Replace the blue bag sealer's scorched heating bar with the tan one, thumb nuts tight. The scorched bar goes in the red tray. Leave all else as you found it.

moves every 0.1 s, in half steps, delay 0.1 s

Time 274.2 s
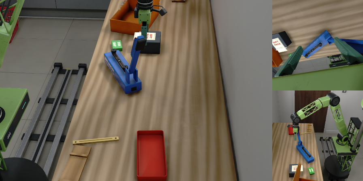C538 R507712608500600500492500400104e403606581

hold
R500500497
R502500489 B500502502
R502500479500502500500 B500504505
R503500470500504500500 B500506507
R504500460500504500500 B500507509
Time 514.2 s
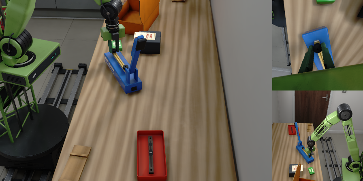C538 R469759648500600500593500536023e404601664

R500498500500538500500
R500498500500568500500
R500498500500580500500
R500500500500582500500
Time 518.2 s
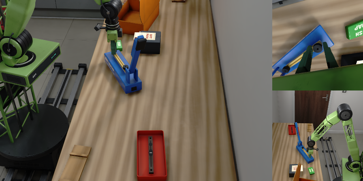C538 R469759648500600499503501600034e403601664

hold
R500500500502480499500
R500500500502446499500
R500500500500426500500
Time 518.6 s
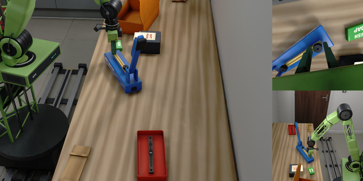C538 R469759648500600500491500600034e403601664

R500500500500420500500
R500500500500420500500
R500500500500420500500
R501500502500420500500
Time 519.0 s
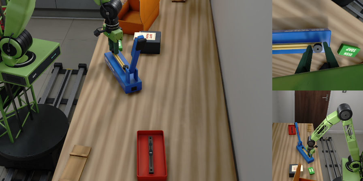C538 R469759648500600500436500577034e403601664

R500500500500420500500
R500500500500420500500
R500500500500420500500
R498500501502420499500
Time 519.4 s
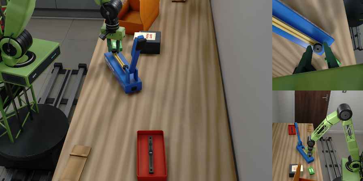C538 R469759648500600501403500526034e403601664

R498500501502420499500
R500500500499420498500
R502500499499420498500
R500500500500420500500
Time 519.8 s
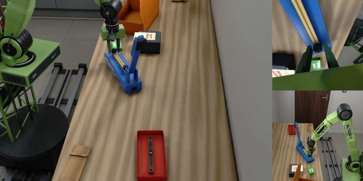C538 R469759649500600501406501466034e403601664

R500500500500430500500
R500500500500460500500
hold
R500500500500498500500
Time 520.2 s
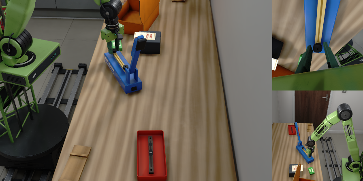C538 R469759648500600501427501431034e403601664

R500500500500500500481
hold
hold
hold
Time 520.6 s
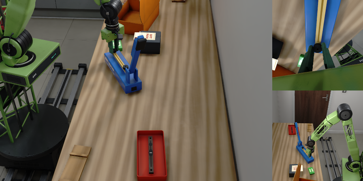C538 R469759648500600501427501431024e403601664

hold
hold
R500500500500510500500
R500500500500538500500
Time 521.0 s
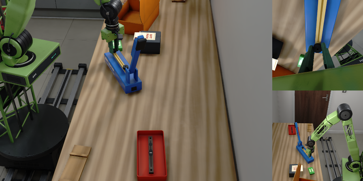C538 R469759648500600501427501432023e403601664

R500502500500562500500
R500502500500572500500
R500502500500574500500
R500504500500576500500
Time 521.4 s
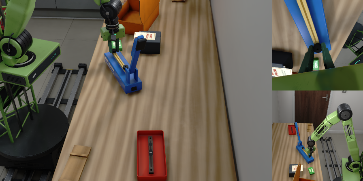C538 R469759648501600501404501472023e403601664

R500504500500576500500
R500504500501576502500
R500504500501572502500
R500506500501562502500
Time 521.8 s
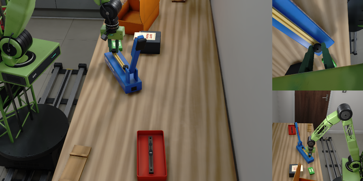C538 R469759648501600500402501520023e403601664

R500506500501550502500
R500506500501540502500
R500506500501532502500
R500506500501520502500
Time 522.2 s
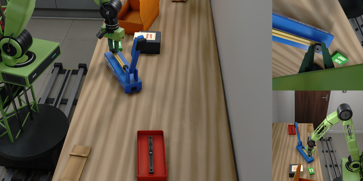C538 R469759648501600500417501556023e403601664

hold
hold
R500502500
R500500500501502502512
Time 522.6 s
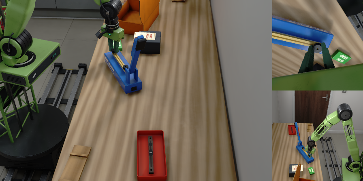C538 R469759648501600500420501560023e403601664

hold
hold
hold
hold
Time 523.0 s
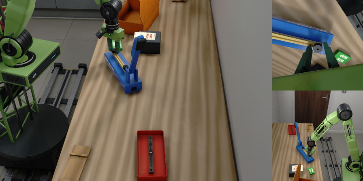C538 R469759648500600500421500561035e403601664

hold
R500488500
R500476500
R498462501
R498452501500500497513
R488432504498500487500
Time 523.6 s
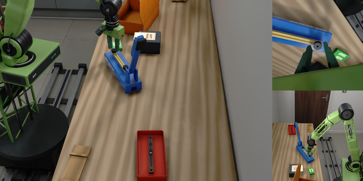C538 R469754648500600500421500561035e399599665

R478416503493500476528
R469412508490500468500
R469422508491500467510
R475442506493500473500
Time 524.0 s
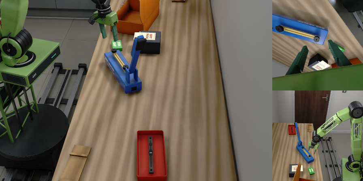C538 R465737650516599496422515561064e376592670

R485466503496500483500
R496488501500500493500
hold
R500500500
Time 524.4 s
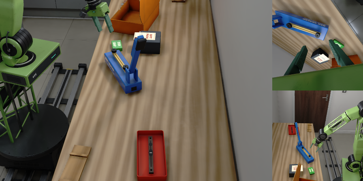C538 R461728650530595493425528560070e360588674

hold
hold
hold
hold
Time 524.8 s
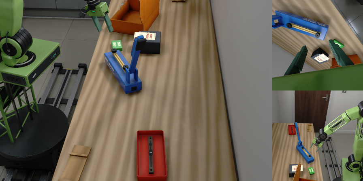C538 R461728650530595493425528560070e360588674

hold
hold
hold
hold
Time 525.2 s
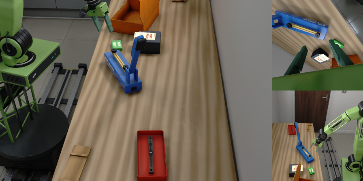C538 R461728650530595493425528560070e360588674

hold
hold
hold
hold
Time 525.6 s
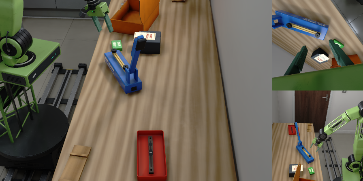C538 R461728650530595493425528560070e360588674

done
